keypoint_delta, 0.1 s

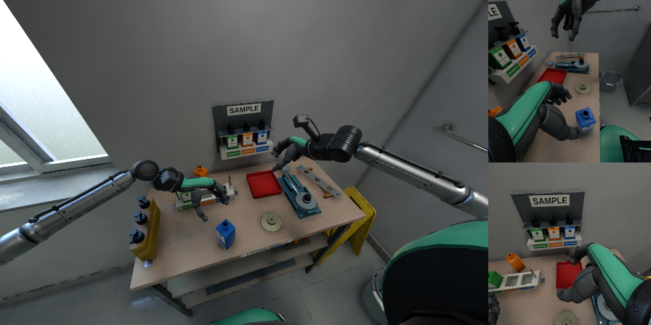R 110 346 414, -57 82 9, 15 0 99, 61, tips 15 8 124, 24 85 125, 6 85 125, -10 41 66, -22 39 60. L -83 434 285, 37 86 -35, -68 0 -73, 64, tips 15 -7 125, 21 -86 126, 4 -86 126, -13 -87 122, -28 -88 109. Base. Camera 600, 1 65 76, 100 -1 0

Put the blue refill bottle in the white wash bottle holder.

R500500500499500495500500504t500500500i500500500m500500500r500500500l500500500 L503507498t500500500i500500500m500500500r500500500l500500500 B500500500
